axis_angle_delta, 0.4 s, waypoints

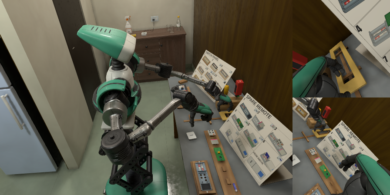R 412 -252 316, 1 0 -100, 91 41 1, 66, tips 16 6 125, 23 87 126, 6 87 126, -10 40 66, -21 39 60. L 663 114 77, 0 2 -100, -100 -1 0, 45, tips 15 -16 124, 24 -77 125, 6 -77 125, -10 -40 66, -21 -40 59. Base. Camera 227 -1005 993, -6 83 -56, 99 1 -10

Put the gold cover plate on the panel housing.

right position: 0.0 0.0 0.0; gripper: 6.6; thumb: 0.0 0.0 0.0; index: 0.0 0.0 0.0; middle: 0.0 0.0 0.0; ring: 0.0 0.0 0.0; little: 0.0 0.0 0.0
left position: -0.1 -0.1 -4.9; rotation: -0.58 0.81 0.08 0.4; gripper: 4.6; thumb: 0.0 0.0 0.0; ring: 0.0 0.0 0.0; little: 0.0 0.0 0.0
base: 0.0 0.0 0.0
